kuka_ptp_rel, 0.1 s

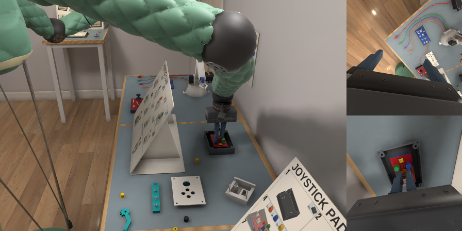R joints 61 61 -98 94 -110 58 -10, 674 -467 844, 0 0 -100, -76 65 0, 11. L joints 45 18 -24 82 33 -116 22, 906 236 1119, 2 1 -100, 0 -100 -1, 110. Torso joints 934. Base. Camera -167 -1056 1503, 62 62 -49, 71 -70 0

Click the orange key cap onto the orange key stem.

R: PTP_REL {A1 -0.14, A2 -0.14, A3 -0.01, A4 -0.25, A5 0.00, A6 -0.15, A7 -0.08}
R: GRIP(0.0)
L: PTP_REL {A1 0.03, A2 -0.02, A3 -0.02, A4 -0.06, A5 -0.01, A6 0.02, A7 -0.01}
